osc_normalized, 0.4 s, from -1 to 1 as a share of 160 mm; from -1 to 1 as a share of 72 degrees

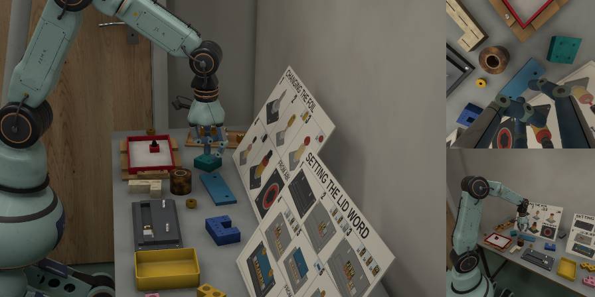R 417 -115 94, 1 -1 -100, 95 32 0, 34, tips 0 29 102, 20 12 147, -20 12 147. Base. Camera 183 -1805 901, 15 89 -42, 99 -16 1

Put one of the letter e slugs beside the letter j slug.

[0.070, 0.554, -0.009, -0.003, 0.000, 0.617, 0.53, 0.000, 0.000, 0.000, 0.000, 0.000, 0.000, 0.000, 0.000, 0.000, 0.000, 0.000, 0.000]
